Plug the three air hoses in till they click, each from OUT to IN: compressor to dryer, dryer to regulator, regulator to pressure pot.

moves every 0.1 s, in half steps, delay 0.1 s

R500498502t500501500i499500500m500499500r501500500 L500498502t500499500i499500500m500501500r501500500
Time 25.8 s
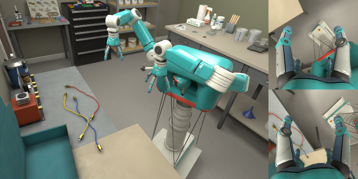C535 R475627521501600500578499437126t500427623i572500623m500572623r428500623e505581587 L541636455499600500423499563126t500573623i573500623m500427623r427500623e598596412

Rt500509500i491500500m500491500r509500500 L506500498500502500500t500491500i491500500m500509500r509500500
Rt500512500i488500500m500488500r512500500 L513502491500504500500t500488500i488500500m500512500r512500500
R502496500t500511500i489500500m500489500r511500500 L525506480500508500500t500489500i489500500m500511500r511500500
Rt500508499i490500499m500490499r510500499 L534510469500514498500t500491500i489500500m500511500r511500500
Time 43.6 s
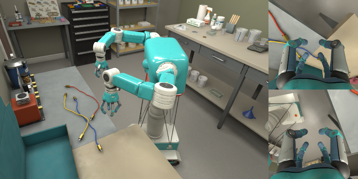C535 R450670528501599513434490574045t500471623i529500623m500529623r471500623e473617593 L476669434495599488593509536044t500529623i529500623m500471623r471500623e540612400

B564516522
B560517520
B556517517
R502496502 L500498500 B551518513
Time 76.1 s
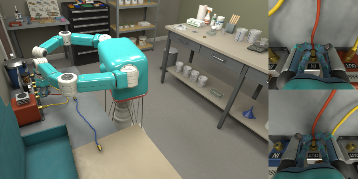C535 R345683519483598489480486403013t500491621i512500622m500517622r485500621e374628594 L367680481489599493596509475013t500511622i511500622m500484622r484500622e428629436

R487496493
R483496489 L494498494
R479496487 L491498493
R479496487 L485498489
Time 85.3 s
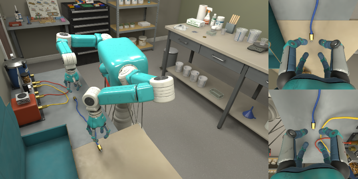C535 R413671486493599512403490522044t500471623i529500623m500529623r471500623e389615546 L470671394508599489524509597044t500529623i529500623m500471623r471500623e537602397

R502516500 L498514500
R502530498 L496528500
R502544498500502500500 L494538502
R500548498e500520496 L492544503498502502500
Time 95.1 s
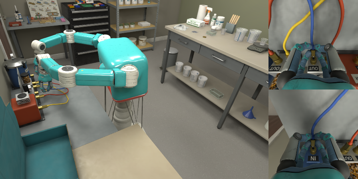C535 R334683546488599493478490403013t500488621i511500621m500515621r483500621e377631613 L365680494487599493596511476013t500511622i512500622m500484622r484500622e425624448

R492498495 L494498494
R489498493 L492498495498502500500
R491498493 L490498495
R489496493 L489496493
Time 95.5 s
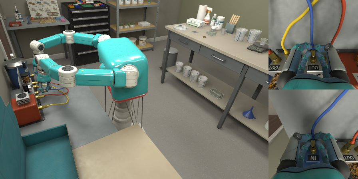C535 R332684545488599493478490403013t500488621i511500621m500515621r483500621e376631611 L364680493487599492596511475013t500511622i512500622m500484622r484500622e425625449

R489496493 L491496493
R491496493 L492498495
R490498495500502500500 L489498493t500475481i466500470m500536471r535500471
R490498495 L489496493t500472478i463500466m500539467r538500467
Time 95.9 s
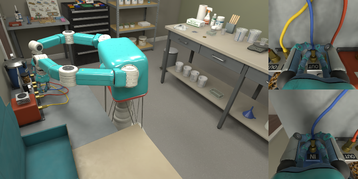C535 R331683543488599493478490403013t500488621i511500621m500515621r483500621e376631608 L362680492487599492596510475013t500511622i512500622m500484622r484500622e425625450

Lt500470474i461500460m500541461r540500461
hold
hold
R496498500 L492496495t500470475
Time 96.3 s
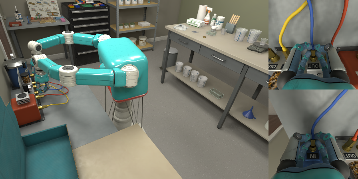C535 R330683543488599493478491403013t500488621i511500621m500515621r483500621e376631607 L361680491487599492596510475013t500510622i512500622m500484622r484500622e425625450

L487496491
R494498498 L483496489
R492498497 L479496485
R487498493 L479496485
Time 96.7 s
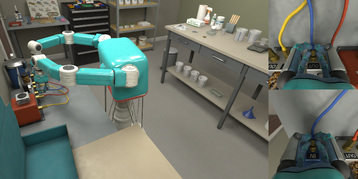C535 R330683543488599493478491403013t500488621i511500621m500515621r483500621e375631607 L361680491488599492596509475013t500510622i512500622m500484622r484500622e425625451

R481498489 L479496485
R479498487
R477498486 L483496489
hold
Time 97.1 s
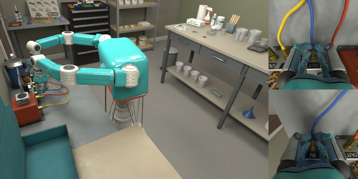C535 R329683542489599494478492403013t500488622i511500621m500515621r483500621e375632605 L360680490488599492596509475013t500510622i512500622m500484622r484500622e424626452

R483498489
hold
hold
R487498493 L489496493
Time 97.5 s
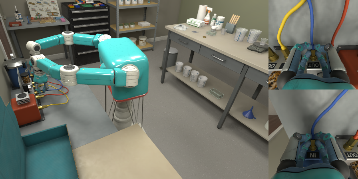C535 R329683542489599494478492403013t500488622i511500621m500515621r483500621e375632604 L360680490488599492596509475013t500510622i512500622m500484622r484500622e424626452

R494498496 L494496494
R500498498 L500496498
R504498502 L504496502
L506496502
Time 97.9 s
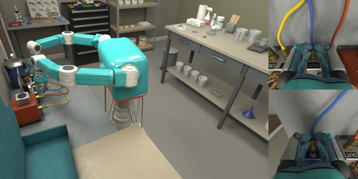C535 R329683542488599493478491403013t500488621i511500621m500515621r483500621e375631606 L360680490487599492596510475013t500510622i511500622m500484622r484500622e425625451

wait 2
Rt500529476i463500462m500462466r538500467 Lt500471475i462500461m500541461r540500462
Rt500521485i471500475m500470478r531500478 Lt500479484i470500474m500533474r532500475
Rt500503497i493500494m500491495r511500495 Lt500498496i492500493m500512493r511500493
Rt500488501i512500501m500508502r494500502 Lt500513501i511500501m500493500r493500500
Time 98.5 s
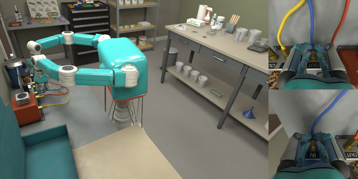C535 R329683542488599493478490403014t500488622i511500621m500515621r483500621e375631607 L360680490487599492596511475014t500511621i512500621m500484622r484500622e425625450

Rt500486501i515500501m500511502r492500502 Lt500515502i514500502m500490501r490500501
R504498502t500486502i516500502m500512503r491500502 Lt500516502i516500502m500490501r489500501
Rt500493501i510500502m500510502r492500502 Lt500507501i509500501m500492501r493500501
Rt500499501i503500501m500503501r497500501 Lt500501501i503500501m500498501r498500501
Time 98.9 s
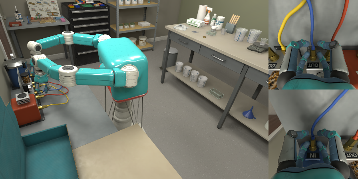C535 R329683542488599493478491403040t500473623i526500623m500526623r474500623e375632607 L360680491487599492596511475040t500527623i526500623m500474623r474500623e425625450

Rm500499500r501500500 L502496502t500498500i499500500
R504490502 L504490504
R506484504t500501500i499500500 L506484506m500501500r501500500
R513474507 L513476507
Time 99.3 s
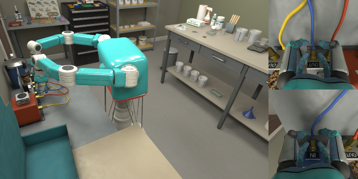C535 R329683542488599493478491403038t500474624i526500623m500526623r474500623e375631607 L361679491487599492596511475038t500525623i526500623m500474624r474500623e425625450

R519466513 L519468511
R530456520 L529456518
R540448525t500496500i503500500m500504500r496500500 L540446525t500504500i504500500m500496500r496500500
R550444530t500489500i511500500m500511500r489500500e515468543 L548444531t500511500i511500500m500489500r489500500
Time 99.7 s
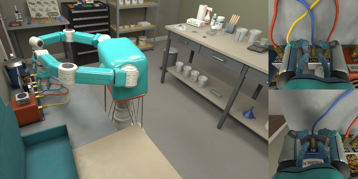C535 R334675546488599493477490403037t500475623i526500623m500525623r475500623e376628611 L365672494487599492596511475038t500525623i525500623m500474624r474500623e425621449

R554444532e517464545 L552444532
R552452530 L550450530
R544460527 L544458527
R532472520 L532472520
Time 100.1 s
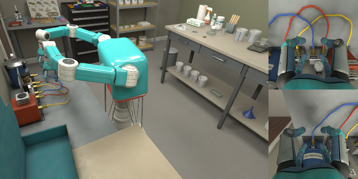C535 R345664552488599493477490403058t500464624i536500623m500535623r465500623e380621620 L376661501487599492596511475058t500536623i535500623m500464624r464500623e427614447

R521480513 L521480513
R512490505 L513490507
hold
R500498502
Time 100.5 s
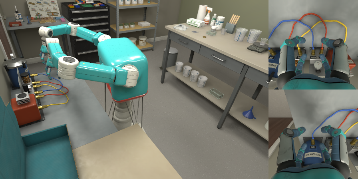C535 R349661554488599493477490403059t500464624i536500623m500536623r464500623e382619624 L380658503487599492596511475059t500536623i536500623m500463624r463500623e427611447

hold
hold
hold
hold
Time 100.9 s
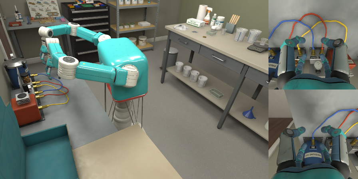C535 R348661554488599493477490403059t500464624i536500623m500536623r464500623e382619624 L380658503487599492596511475059t500536623i536500623m500463624r463500623e427611447

R502496500
hold
L502496500
hold
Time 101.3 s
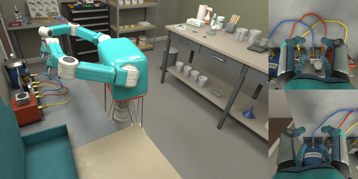C535 R349661554488599493477490403059t500464624i536500623m500536623r464500623e382619624 L380658503487599492596511475059t500536623i536500623m500463624r463500623e427611447

hold
hold
hold
hold
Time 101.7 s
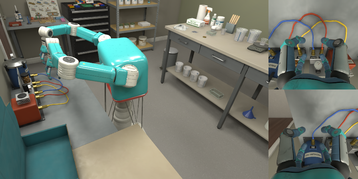C535 R348661554488599493477490403059t500464624i536500623m500536623r464500623e382619624 L380658503487599492596511475059t500536623i536500623m500463624r463500623e427611447

done
